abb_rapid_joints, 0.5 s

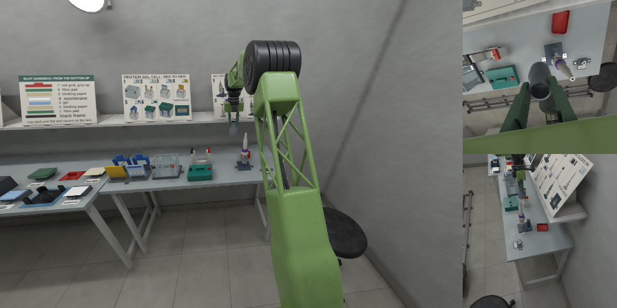R joints -5 34 72 0 75 0, 935 76 1109, 0 0 -100, 8 -100 0, 34. Torso joints 503. Base. Camera 29 185 1447, 85 -9 -52, -11 -99 0
MoveAbsJ [-5.0,33.9,71.7,-0.2,74.5,0.3], vmax, fine, tool0;
g_MoveTo 33.9;
Set_torso [502.8];
Set_base [0.0,0.0,0.0];

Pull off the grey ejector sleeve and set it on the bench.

MoveAbsJ [-7.1,37.9,78.1,-0.1,64.0,0.2], vmax, fine, tool0;
g_MoveTo 19.6;
Set_base [0.1,-0.1,0.0];
